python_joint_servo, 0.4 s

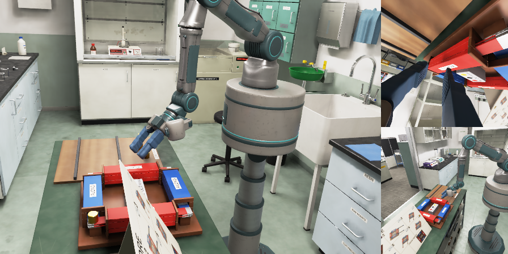R joints -48 57 121 -2 -48 0, 437 454 995, 50 58 -64, -76 65 0, 37. Torso joints 415. Base. Camera 172 1477 1492, 9 -93 -35, -99 -12 6
arm.servo_j([-0.830, 0.994, 2.106, -0.034, -0.832, 0.006])
arm.gripper.move(0.037)
torso.move(0.415)
base.move(0.000, 0.000, 0.000)

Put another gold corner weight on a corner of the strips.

arm.servo_j([-0.806, 1.047, 2.267, 0.175, -1.045, 0.045])
